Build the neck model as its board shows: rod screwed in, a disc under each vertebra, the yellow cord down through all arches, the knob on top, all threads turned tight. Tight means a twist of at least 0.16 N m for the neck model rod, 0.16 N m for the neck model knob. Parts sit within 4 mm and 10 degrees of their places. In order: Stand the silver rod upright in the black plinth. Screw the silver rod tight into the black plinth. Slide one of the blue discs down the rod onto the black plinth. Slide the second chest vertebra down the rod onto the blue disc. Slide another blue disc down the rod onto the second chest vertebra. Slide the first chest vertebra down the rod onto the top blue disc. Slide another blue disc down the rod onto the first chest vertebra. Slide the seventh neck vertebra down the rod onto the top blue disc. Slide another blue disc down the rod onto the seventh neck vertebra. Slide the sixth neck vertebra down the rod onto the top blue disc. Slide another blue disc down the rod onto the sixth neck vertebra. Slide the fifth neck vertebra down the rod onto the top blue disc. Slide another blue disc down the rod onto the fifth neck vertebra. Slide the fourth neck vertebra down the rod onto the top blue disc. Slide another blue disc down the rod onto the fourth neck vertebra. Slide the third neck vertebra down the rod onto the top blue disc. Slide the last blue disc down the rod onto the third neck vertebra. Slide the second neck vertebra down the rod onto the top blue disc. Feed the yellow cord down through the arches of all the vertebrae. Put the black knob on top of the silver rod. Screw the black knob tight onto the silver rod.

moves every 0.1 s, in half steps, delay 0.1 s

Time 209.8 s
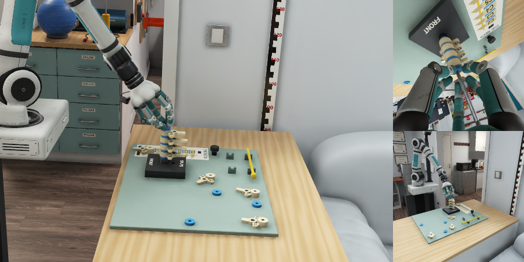C521 R481657682560580501580440501029t500480647i523493646m514519647r487519647l480494647e389530642

R488496498502500504500t500499500i498500500m499499499r501499499l499500499
R478494496500500510500t500495500i501499500m501501499r499501499l496498499
R474492496500500516500t500491499i504498500m503504499r496504499l493497499
R476490498500500520500t500489500i508497500m505508500r494508500l490496500
R476488498500500520500t500489500i511497500m507509500r493510500l489496500
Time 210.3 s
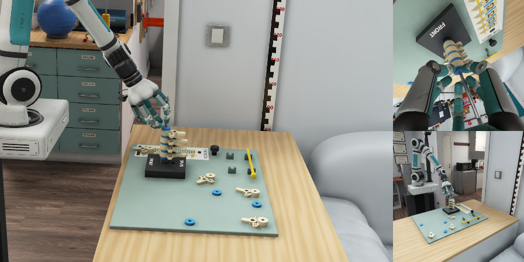C521 R477656681553585501585447501035t500474646i524492646m515520646r485520646l476492646e385530639

R476488498500500522500t500489500i512497500m507510500r493510500l488496500
R474490498500500524500t500489500i512496500m507510500r493510500l488496500
R470490504498490528500t500489500i512496500m507510500r493510500l488497500
R462492509494478532500t500490500i510496500m507509500r493509500l489497500
R458492513493472536500
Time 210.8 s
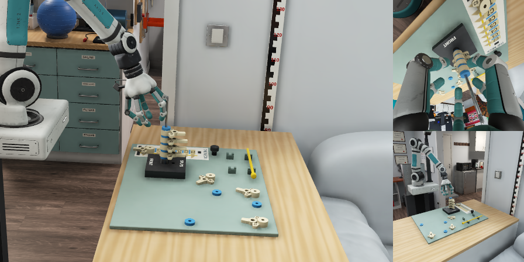C521 R469653682533594501594467506070t500457647i541487646m525534647r475535646l459487646e383529637

R458494515491470536500
R460506529490446526500
R459522543488414514500
R461530551488396508500
R465530554490392506500
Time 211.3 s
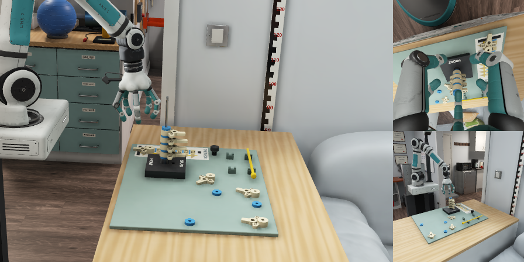C521 R457656690511599500581491557081t500452646i546485646m529539646r471539646l454485646e388530642

R473530550492392504500
R481532548492392504500
R493532546492392504500
R505530542494392504500
R517528538496396504500
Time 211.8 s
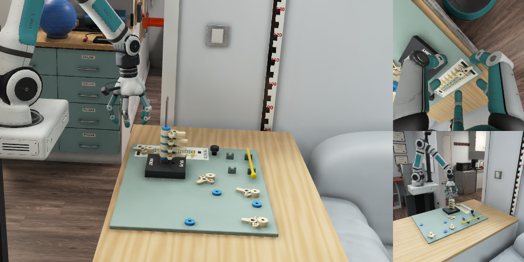C521 R452665704506600500495501600081t500452646i546485646m529539646r471539646l454485646e397533653

R526528534496400504500
R532528532496402504500
R536526531498402504500
R538534531500404504500
R538550529500408504500
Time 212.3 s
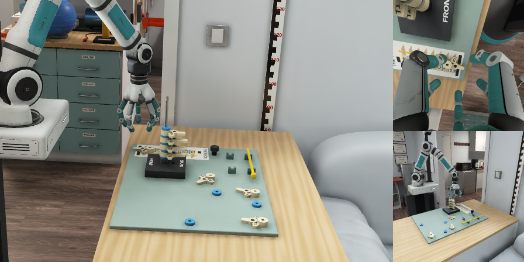C521 R460673714502600500417502555081t500452646i546485646m529539646r471539646l454485646e408540664

R532560522500426502500
R516552512500458500500
R502534502
R498514498
hold
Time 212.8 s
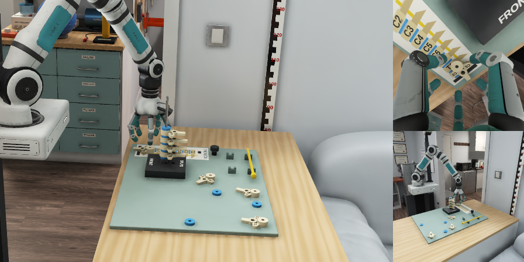C521 R466686718500600500401500514081t500452646i546485646m529539646r471539646l454485646e416547671

hold
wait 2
R498498498500498500500
R496498498
hold
R498496500
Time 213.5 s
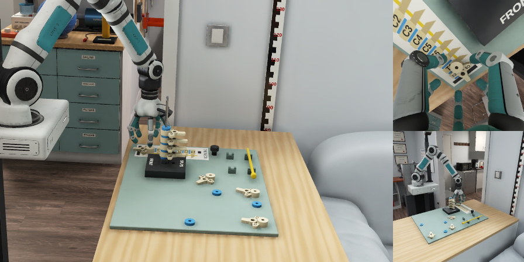C521 R466686718500600500401500514081t500452646i546485646m529539646r471539646l454485646e416547671

hold
hold
R498512498t500501500i499501500m499499500r501499500l501500500
R498526498t500505500i496502500m497496500r503497500l504501500
R500536498
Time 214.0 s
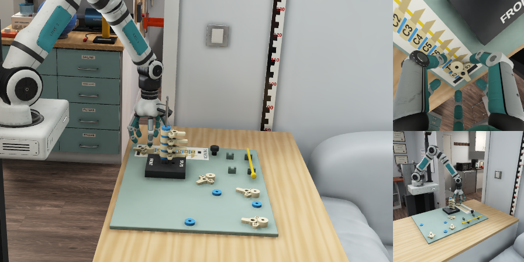C521 R466688718500600500401500514080t500452646i545485646m528539646r471539646l454485646e418549672

R500534500t500505500i496501500m497496500r503496500l504501500
R498526498t500505500i496501500m497496500r503496500l504501500
R498516498t500505500i496501500m497496500l504501500
R498508498t500505500i496501500m497496500r502496500l504502500
Rt500505500i496501500m497496500r502496500l504502500
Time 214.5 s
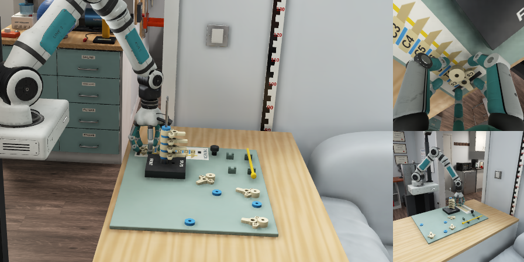C521 R466695719500600500401500514065t500460646i539487646m524533646r476534646l460487646e421552675

Rt500505500i496501500m497496500r502496500l504502500
Rt500505500i496502500m497496500r503497500l504501500
Rt500505500i496502500m497496500r503497500l504501500
Rt500504500i496502500m497496500r503497500l504501500
Rt500504500i496501500m497496500r502497500l504501500
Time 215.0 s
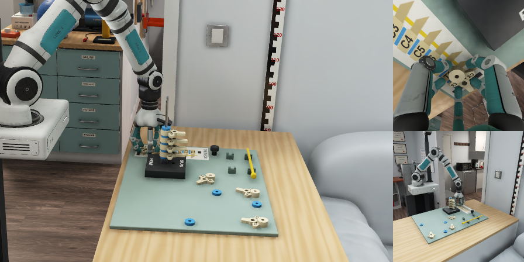C521 R466695719500600500401500514052t500468646i534489646m520527647r479529646l465489646e421552675

Rt500504500i496501500m497496500r502497500l504501500
Rt500502500i496501500m499500500r502497500l504501500
Rt500499500i496501500m500501500r502496500l504501500
Ri496501500r500501500l504501500
Ri496501500r499501500l504501500
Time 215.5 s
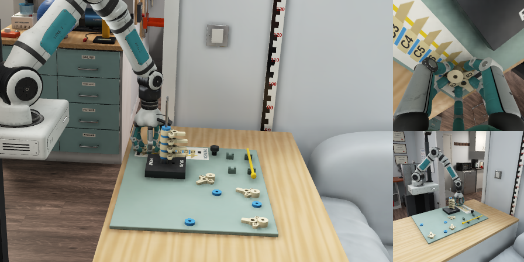C521 R466695719500600500401500514046t500470647i529491646m518525647r481526647l470490646e421552675

Ri496501500l504501500
Ri496501500l504502500
Ri496501500l504502500
Ri496502500l504502500
Ri496502500l505501500
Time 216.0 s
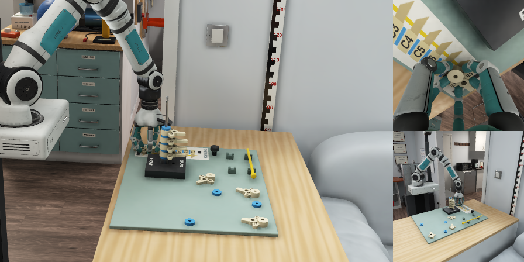C521 R466695719500600500401500514048t500469647i523492646m518526647r480527647l476492647e421552675

Ri496502500l499500500
Rt500504499i495501498m496494498r504495498l505502497
Rt500508496i490503494m493489495r507490495l511503494
Rt500511496i486504492m490486493r510486494l516505492
R498498498t500510496l516505492
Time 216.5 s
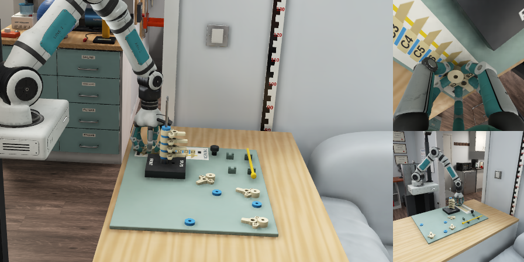C521 R466695719500600500401500514043t500471646i520493646m517524646r482525646l477493646e421552675

Rm492488494r508489495
hold
hold
R498484498l516504492
R498466498
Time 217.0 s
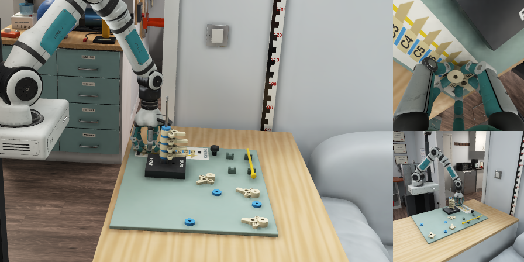C521 R466694719500600500401500514043t500471646i520493646m517524646r482525646l477493646e420551674

R498440496500504500500
R502416492500514500500
R508398480502544500500
R514390466500576500500i488505493m491489494r506488494
R519388458500594500500
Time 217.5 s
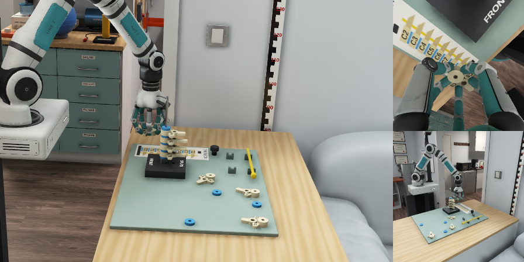C521 R467675716500600501407500536043t500471646i520493646m517524646r482525646l477493646e413543667

R521390456500598500500
R521396456500600502500
R519400456500602502500
R519410456498602500500
R521418456498600500500
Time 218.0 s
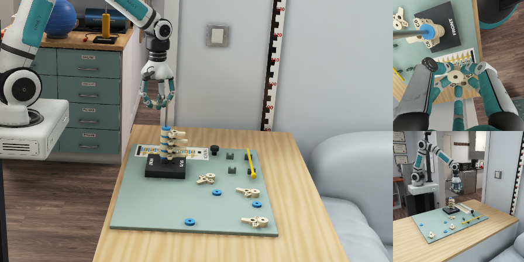C521 R473647704500600501473499596043t500471646i520494645m517524646r482525646l477493646e402535652

R521430456500600502500
R521440456500602500500
R521452456500602500500i489504494m492488494r507489495l516503492
R521460456500600500500
R519466456500600500500
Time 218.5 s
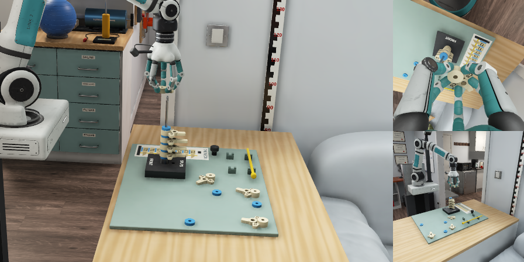C521 R479630692500600501569499572043t500471646i520493645m517524646r482525646l477493646e396532644

R519472456500600500500
R517484458500592500500
R517496464500580500500
R510512478500552500500
R504524488500524500500
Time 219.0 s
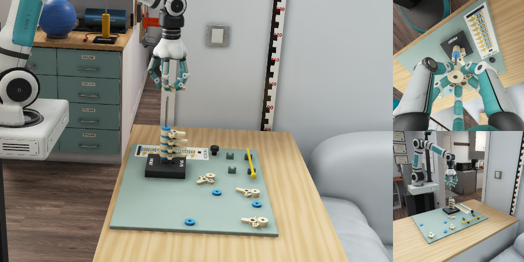C521 R484626683500600500600500507043t500471646i520493645m517524646r482525646l477493646e396531642

R498520494500508500500
hold
hold
hold
hold
R500502498i489503495
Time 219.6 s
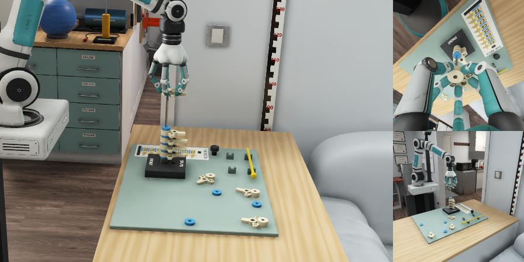C521 R484630682500600500600500501043t500471646i520493645m517524646r482525646l477493646e397532642

R500504498
R500506498
R498508498
R498510498
R498510498
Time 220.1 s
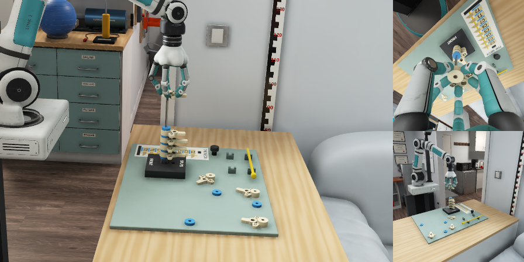C521 R484632682500600500600500501043t500471646i520493646m517524646r482525646l477493646e398532643

R498510498
R498510498
R498510498
R498506498
hold
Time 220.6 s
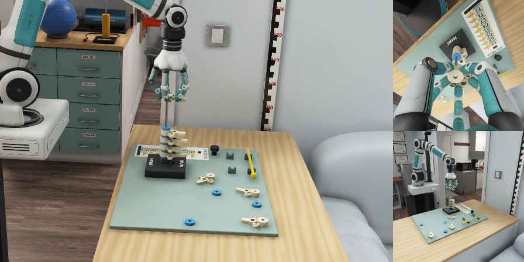C521 R485635682500600500600500501043t500471646i520493646m517524646r482525646l477493646e399532643

hold
R498500498
R498498496
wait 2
R498500498
R498502498
R496502498
hold
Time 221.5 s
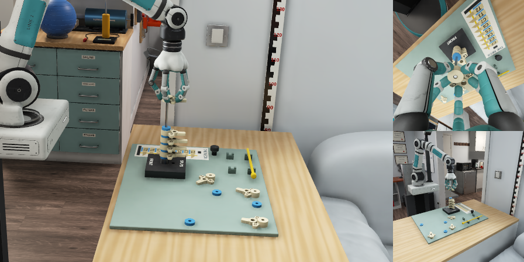C521 R485636682500600500600500501043t500471646i520493646m517524646r482525646l477493646e399532643

hold
R498498498
Rt500495500m502502500r498502500l517503492
Rt500496498i492503496r498502499l510502495
Rt500496499
Rt500495499i491501496m502502499r498502499l510502496
Rt500492501m502502499r498503500
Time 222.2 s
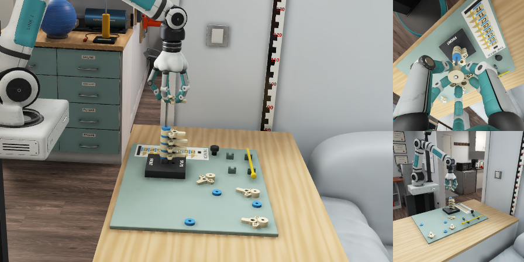C521 R484636682500600500600500501049t500467645i521494646m519526646r481527645l477493646e399532643

Rt500491501m502502499r497504501
Rt500491501i493500497m503504500l507501497
hold
hold
hold
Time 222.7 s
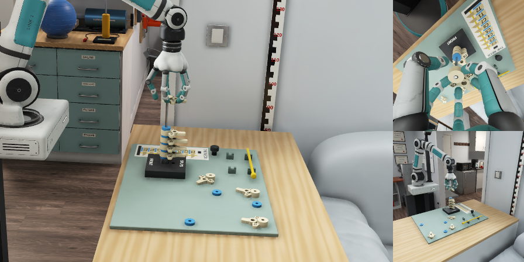C521 R484636682500600500600500501064t500456646i521494646m522530645r478531646l477493646e399532643

R498508498500500496500
R496520498500500490500
R494528498500502478500
R494532496500502468500
R492534498501500462500
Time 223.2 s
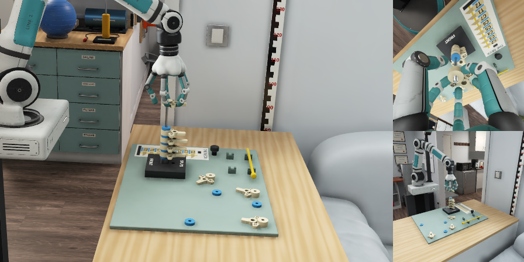C521 R484641682511599500599489500065t500455646i520493646m522531645r478531646l477493646e395531642

R492532498499500460500
R492530496501502460500
R494530498501502462500
R494528498500500468500
R494524498500500474500
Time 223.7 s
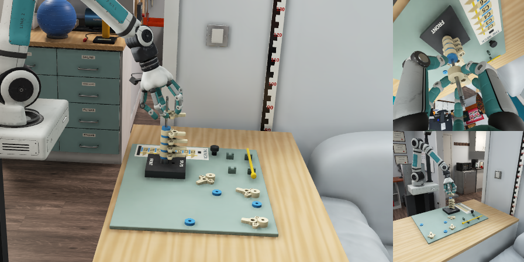C521 R484649682545589499589455500065t500455646i521493646m522531645r478531646l477493646e388530640

R496522496500500476500
R496522498500500480500
R498522500502500486500
R498518500502500492500
R500510498500500496500
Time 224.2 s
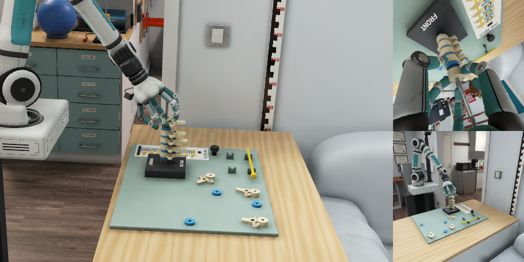C521 R483655682559580500580441500065t500455646i521493646m522531645r478531646l477493646e390530642

R500502498
hold
hold
hold
hold
R502500498
